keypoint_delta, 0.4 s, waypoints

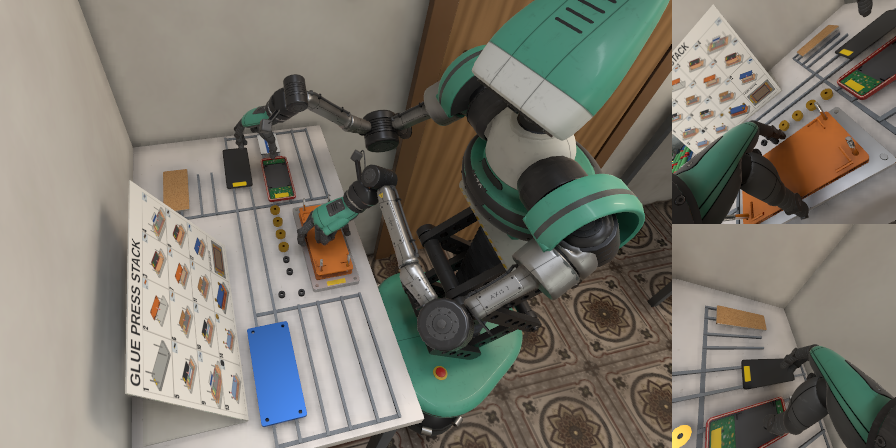R -148 828 890, 1 100 0, -90 1 43, 72, tips 15 3 125, 24 90 125, 7 91 125, -10 40 66, -22 39 60. L 31 905 678, -1 100 0, 97 1 25, 96, tips 15 9 124, 24 -102 125, 7 -102 125, -10 -40 66, -21 -39 60. Base. Camera 948, 5 78 62, 100 -6 0

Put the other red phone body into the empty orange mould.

R512515501519501510480500490t500493500i500507500m500507500r500500500l500500499 L501442484500500498499500502t500500500i500501500m500500500r500500500l500500500 B500500500
